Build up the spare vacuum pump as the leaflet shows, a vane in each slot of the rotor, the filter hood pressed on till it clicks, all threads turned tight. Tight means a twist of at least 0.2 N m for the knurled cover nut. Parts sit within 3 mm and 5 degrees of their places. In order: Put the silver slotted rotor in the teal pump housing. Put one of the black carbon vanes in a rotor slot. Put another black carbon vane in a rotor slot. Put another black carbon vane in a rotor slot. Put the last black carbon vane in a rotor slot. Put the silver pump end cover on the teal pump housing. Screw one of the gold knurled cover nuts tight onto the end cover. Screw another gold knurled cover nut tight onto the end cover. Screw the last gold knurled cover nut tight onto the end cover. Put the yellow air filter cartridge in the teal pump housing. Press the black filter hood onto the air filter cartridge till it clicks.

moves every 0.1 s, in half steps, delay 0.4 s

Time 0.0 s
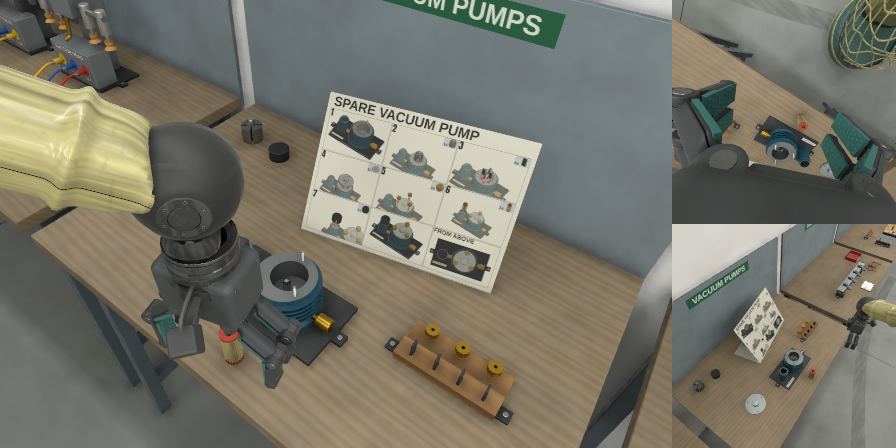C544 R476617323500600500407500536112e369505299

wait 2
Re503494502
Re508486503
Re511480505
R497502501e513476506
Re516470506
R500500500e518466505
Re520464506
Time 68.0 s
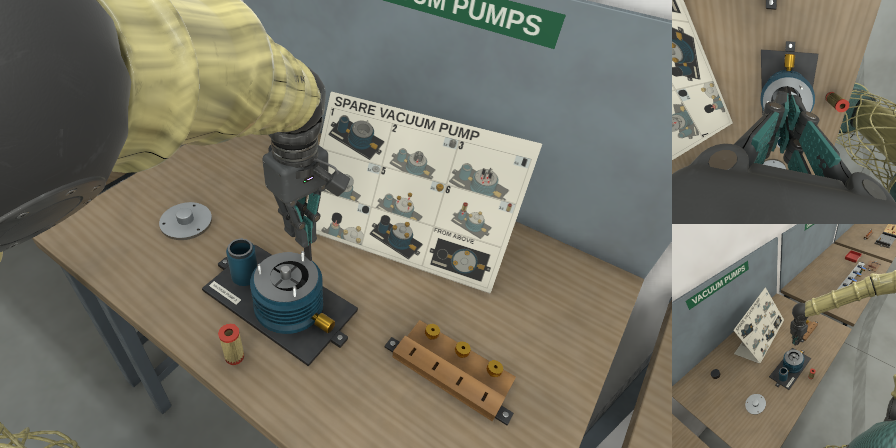C544 R488639392501600500425500434003e470519289

R489536505
R496520502
R498510499500500500500
R500504500
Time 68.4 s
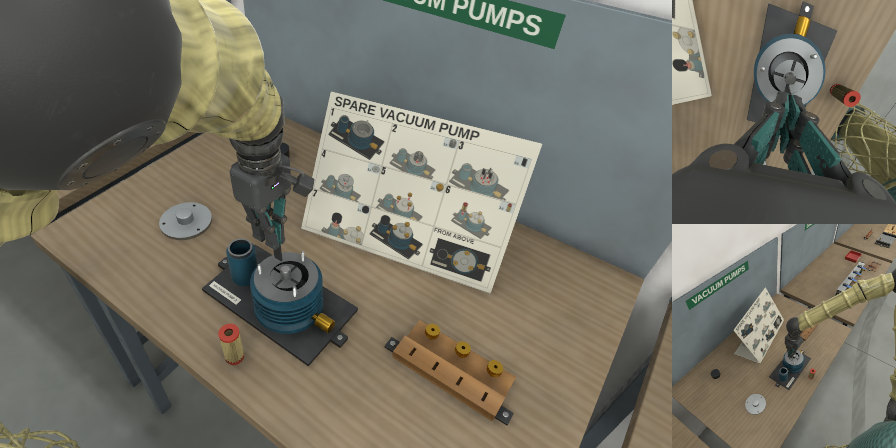C544 R475650399500600500440500420003e472521300

hold
hold
R499500502
hold
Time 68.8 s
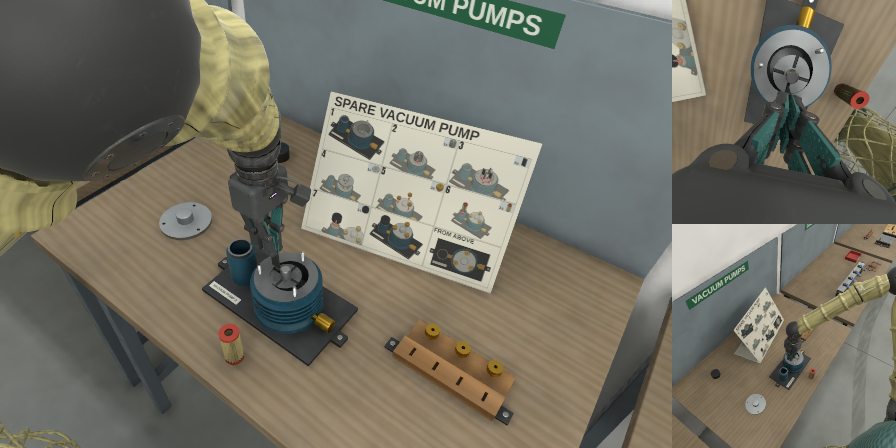C544 R475654399500600500440500420003e473523304

hold
hold
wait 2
R499500497
R501502496500502500500
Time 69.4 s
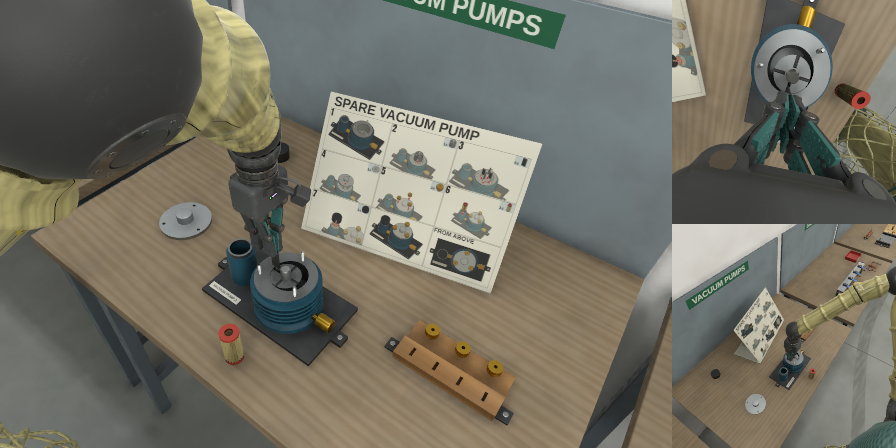C544 R475654399500600500440500420003e473523304

R502506497
R501510498
R500512500
R498510499
R498510499
R500510500
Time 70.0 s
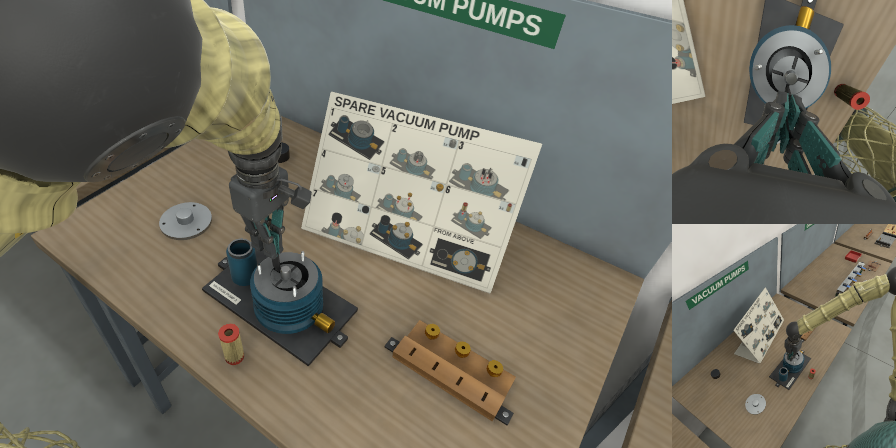C544 R475654398500600500439500420003e473523304

R499512502
R499512502
R497510501
R498510499
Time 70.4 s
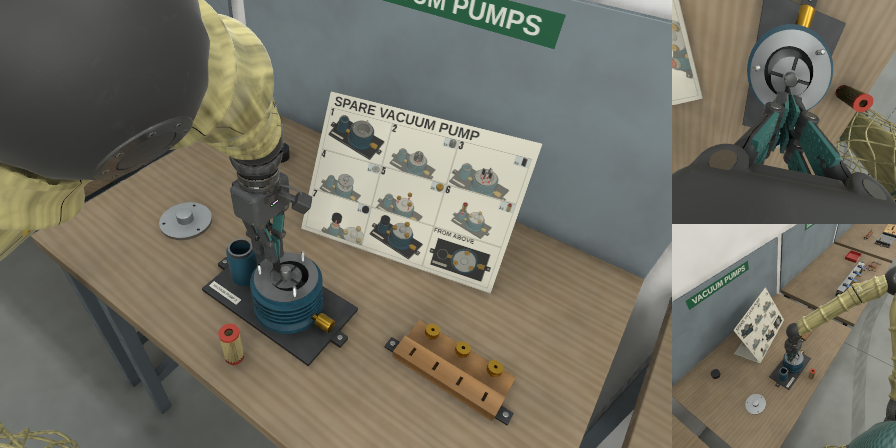C544 R475657398500600500439500420003e473524305

R500510500
R500510500
R499510502
R497510501
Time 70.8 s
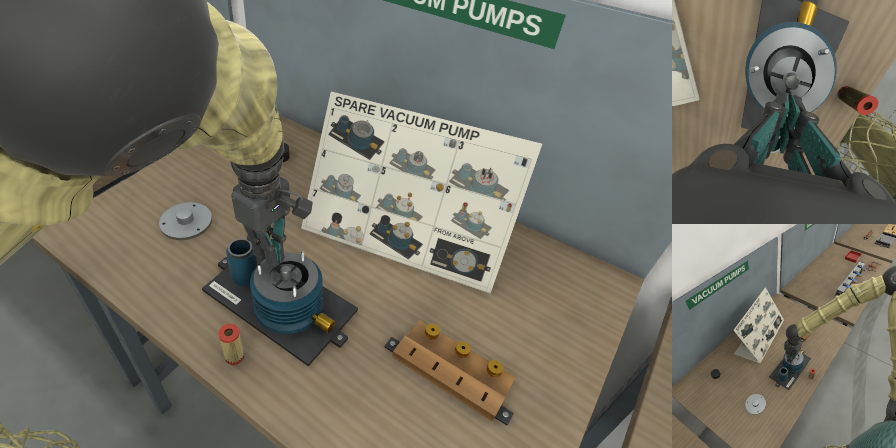C544 R475660398500600500439500420003e474525307

R497508501
R500508500
R500510500
R500510500
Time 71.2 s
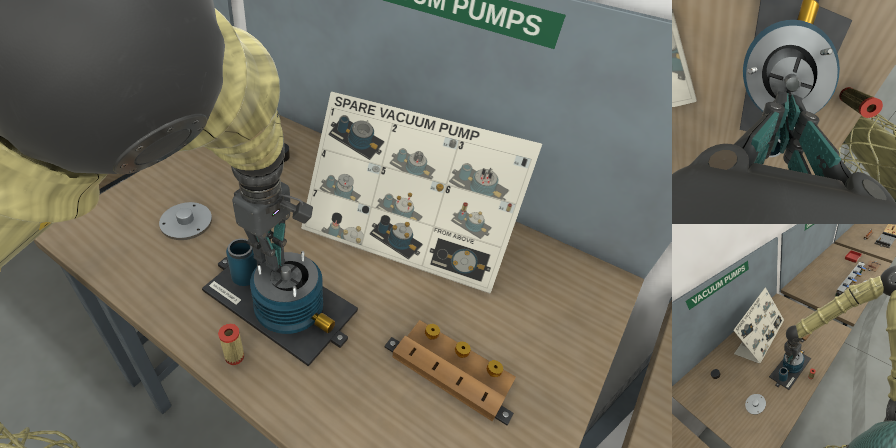C544 R475662398500600500439500420003e474525308

R500510500e506508502
R498508499
R498506499
R500500500
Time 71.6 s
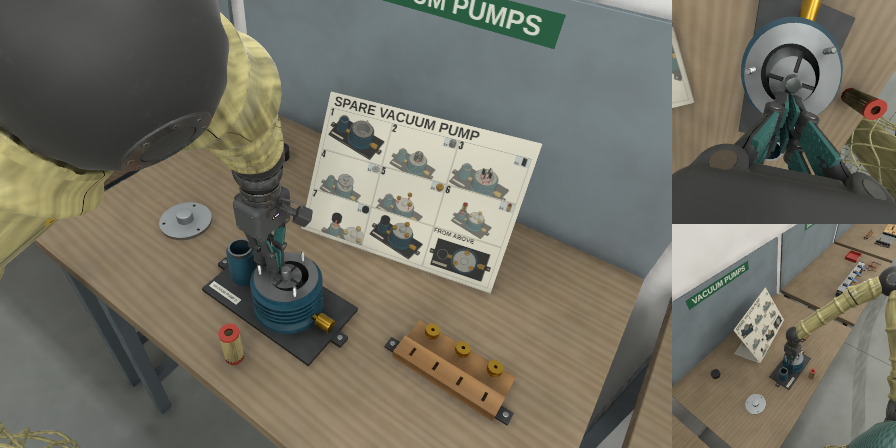C544 R475664398500600500439500420003e475526309

hold
hold
hold
hold
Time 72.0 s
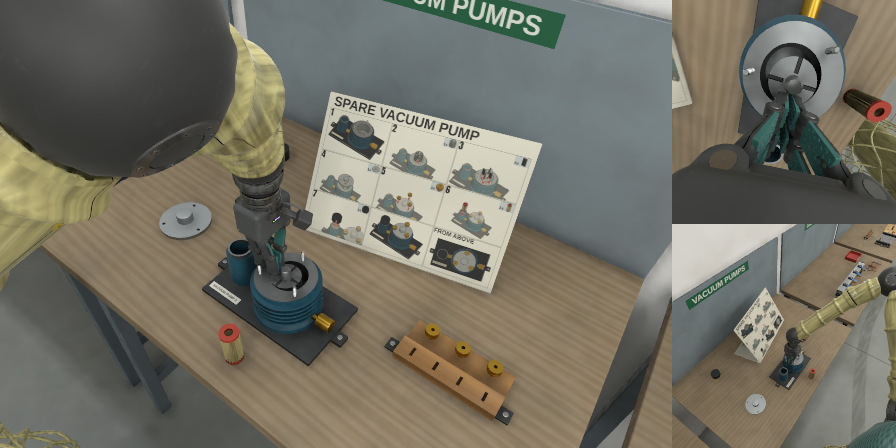C544 R475665398500600501439501420003e476527309

hold
R497500501500500500510
R497500501500500500505
hold
hold
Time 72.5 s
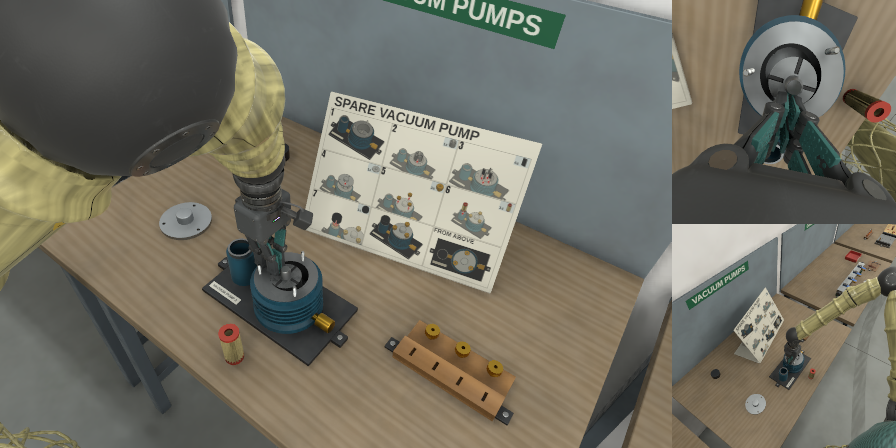C544 R475665398500600500439500420003e476527309

hold
hold
hold
hold
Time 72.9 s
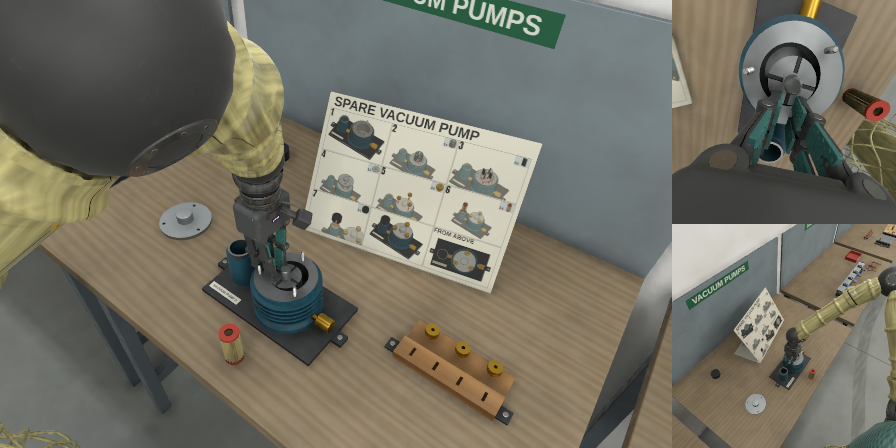C544 R475665398500600500439500420015e475527309

hold
hold
hold
hold
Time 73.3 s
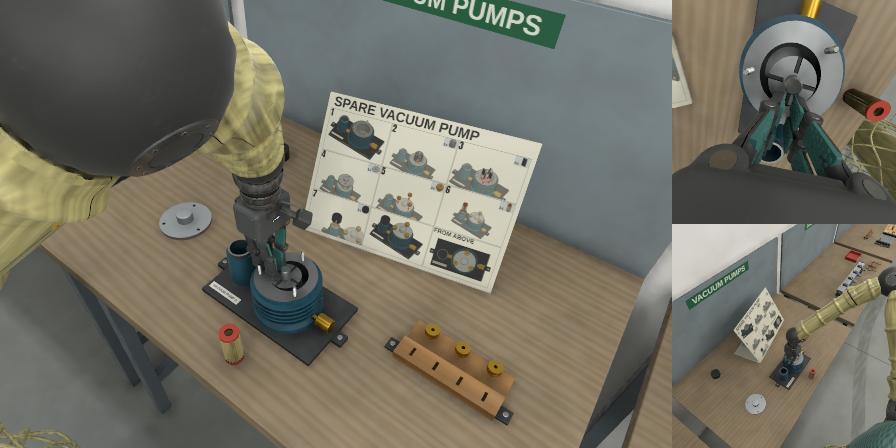C544 R475665398500600500439500420011e475527309

hold
hold
hold
hold
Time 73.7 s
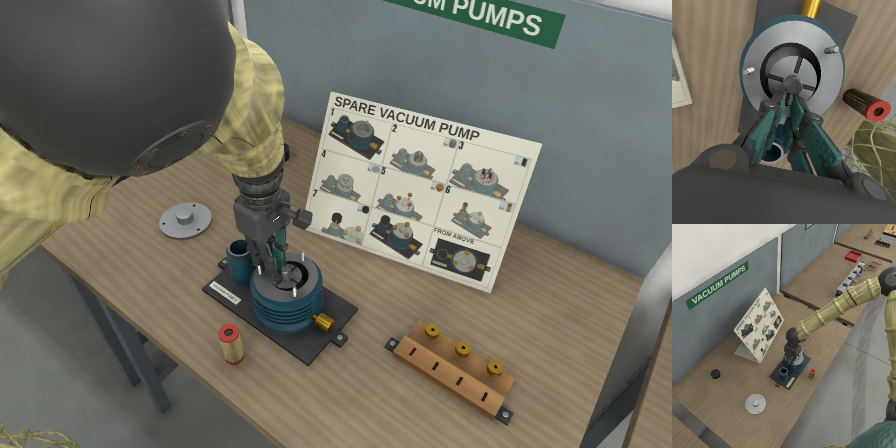C544 R475665398500600500439500420011e475527309

R500486500
R499470502500500500540
R491454506500500500540
R479448517500502500540
R456458540500502500527
R436476563498502499500e475480563
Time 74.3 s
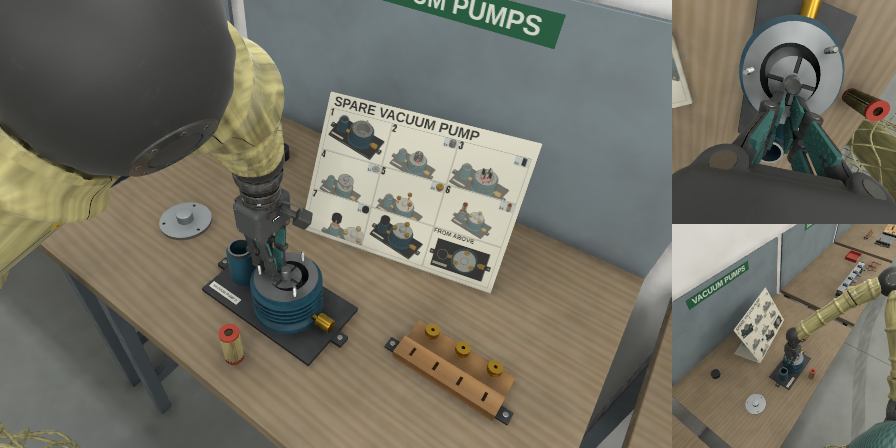C544 R475664398500600500439500420011e475526309

R424492574498502499500
R421502574499504502500
R422508573
R424512574502502501500e467500589
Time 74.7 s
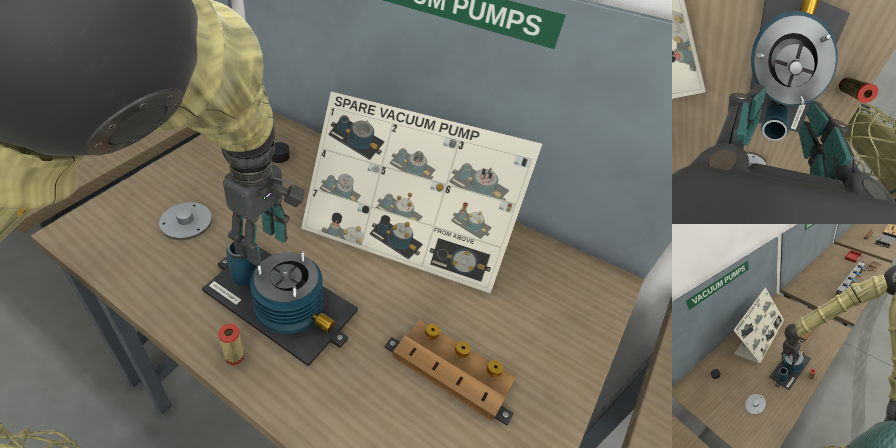C544 R470654402500600501439501421056e471521309

R424518574502504501500e467504589
R424520574e464506589
R425526572502502501500e463512591
R424534569502504501500e461518590
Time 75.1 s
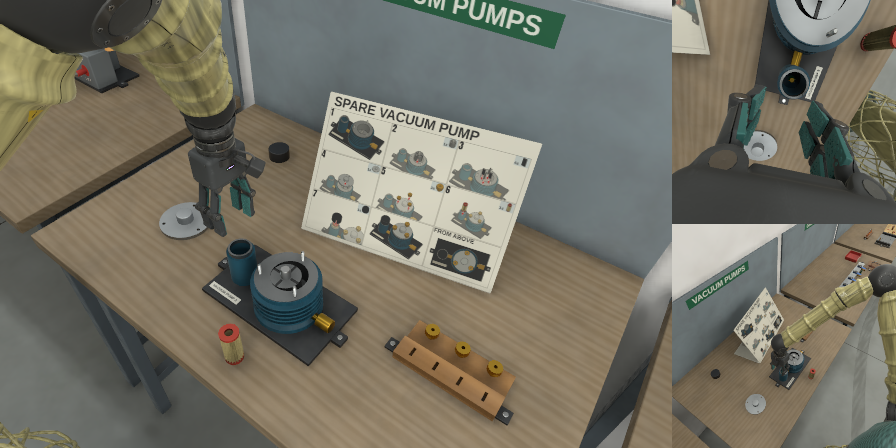C544 R454654418500600499437500422056e464518328

R429544566e460524591
R434552562501502498500e461530590
R449560550501502498500e468534580
R465562534502502501500
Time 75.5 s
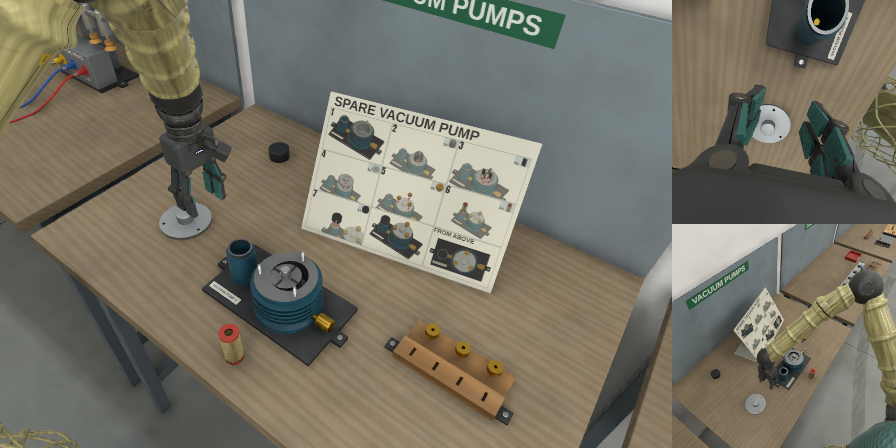C544 R437658434500600499435499424056e455520349

R483550518
R494532506
R499514502
hold
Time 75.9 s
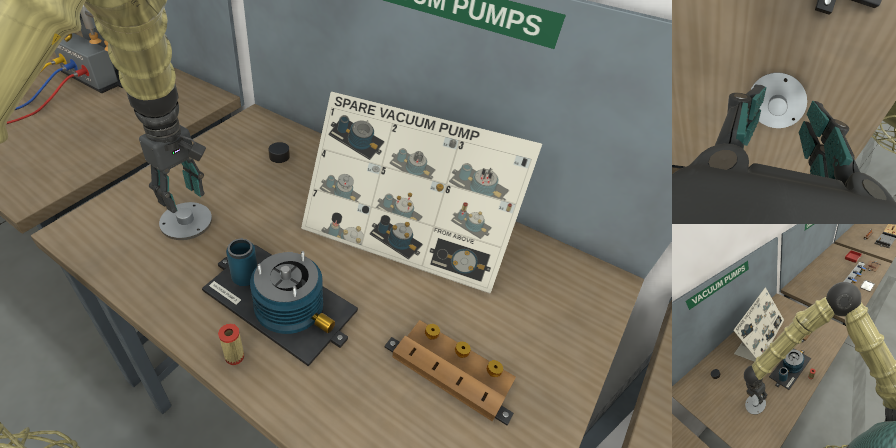C544 R423669448501600499434500425056e447526368

R500500500
hold
hold
hold
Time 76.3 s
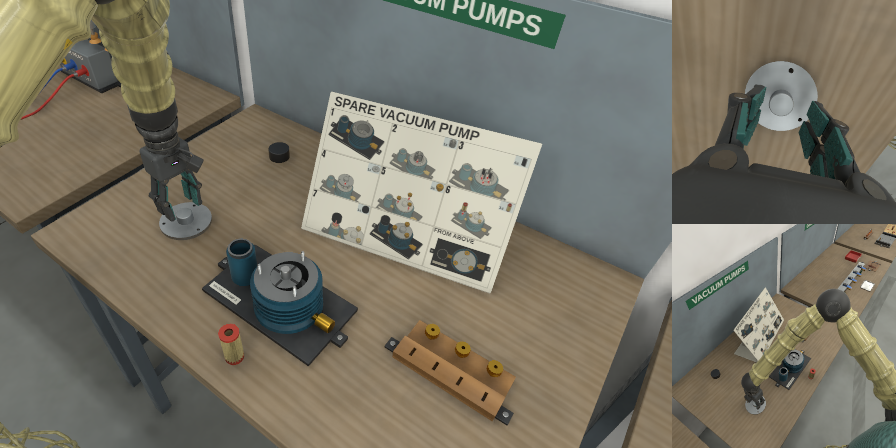C544 R421677450500600500433500426056e445530374

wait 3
R500500500
R502500501
hold
hold
R498500499
R498502499
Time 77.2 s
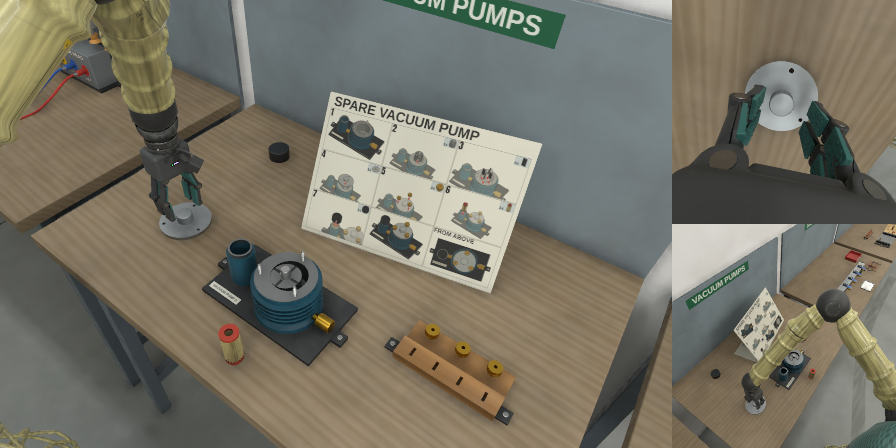C544 R421677450500600500433500425056e445530374

R502510501500502500500
R504518505
R504526505500502500500
R502530501
R500526500
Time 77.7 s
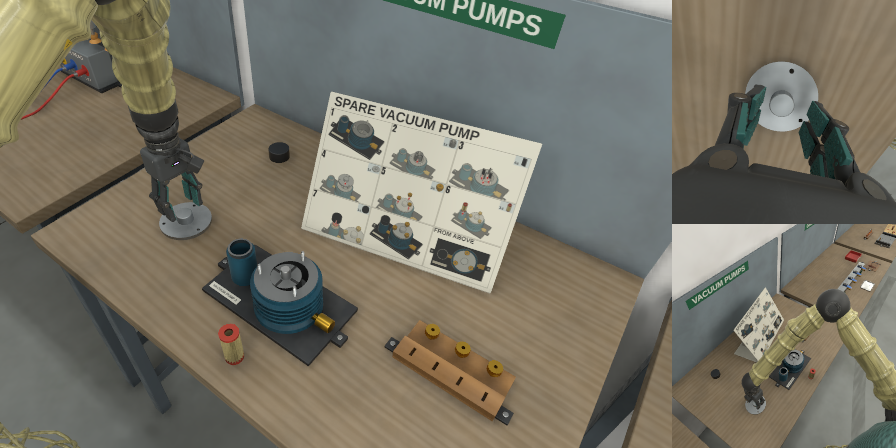C544 R421677450500600500433500425056e445530374

R500520500
hold
hold
R498498499501500498460
